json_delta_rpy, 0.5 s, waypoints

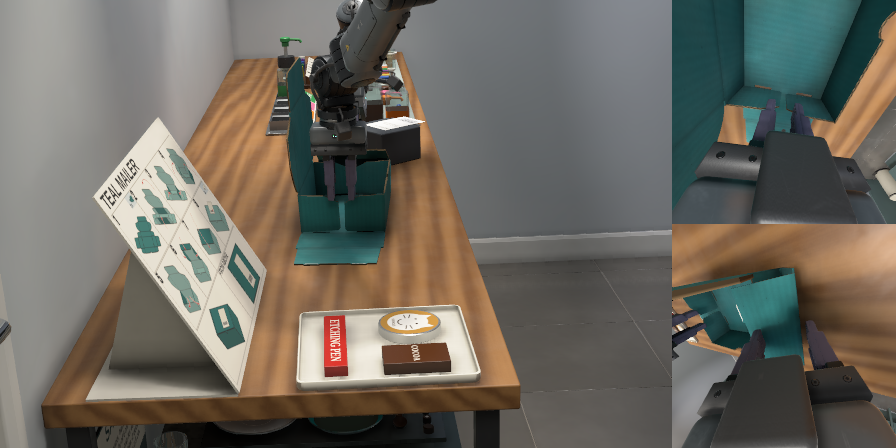R 104 -134 86, -4 48 -87, 9 -87 -48, 60. L 78 126 77, 0 -1 -100, -99 -10 0, 25. Base. Camera -267 1851 607, 19 -93 -32, -98 -19 -5

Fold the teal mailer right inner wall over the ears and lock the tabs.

{"right": {"position": {"x": -5.8, "y": 54.6, "z": -17.2}, "rotation": {"roll": -6.9, "pitch": -0.4, "yaw": 0.0}, "grip": 0.60}, "left": {"position": {"x": -0.8, "y": 1.8, "z": -6.5}, "rotation": {"roll": 0.2, "pitch": 0.0, "yaw": 0.0}, "grip": 0.28}, "base": {"forward": 0.1, "left": -0.1, "turn_left": 0.0}}
